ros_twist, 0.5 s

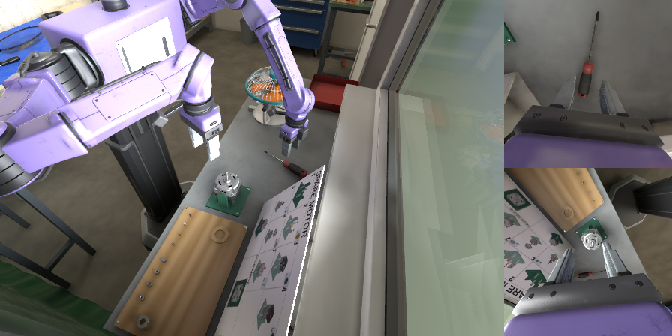R 407 -157 294, 0 0 -100, -96 29 0, 54. L 547 138 92, 1 0 -100, 26 97 0, 46. Base. Camera 721 -513 755, -29 58 -76, 89 46 1

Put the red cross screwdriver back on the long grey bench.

right_twist: {linear: {x: 0.000, y: 0.000, z: 0.000}, angular: {x: 0.00, y: 0.00, z: 0.00}}
right_gripper: {position: 0.054}
left_twist: {linear: {x: 0.000, y: 0.000, z: 0.098}, angular: {x: 0.00, y: 0.00, z: 0.00}}
left_gripper: {position: 0.046}
cmd_vel: {linear: {x: 0.000, y: 0.000}, angular: {z: 0.000}}
